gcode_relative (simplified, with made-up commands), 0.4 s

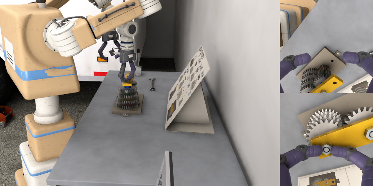R 333 -127 134, 0 0 -100, 86 52 -1, 12, tips 0 -14 129, 0 14 130. L 362 96 180, 0 -1 -100, 99 17 -1, 48, tips 0 33 130, 0 -32 131. Base. Camera -274 -1220 562, 49 79 -36, 85 -52 1

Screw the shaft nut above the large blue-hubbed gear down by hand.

T1 G91 G1 X0.6 Y-0.1 Z0.5 A0.0 B-0.2 C5.6 S16.9
T1 M100 (thumb) 0.0 -8.9 2.6
T1 M100 (index) 0.0 12.9 5.2
T2 G91 G1 X0.0 Y0.0 Z0.0 A0.0 B0.0 C0.0 S48.0
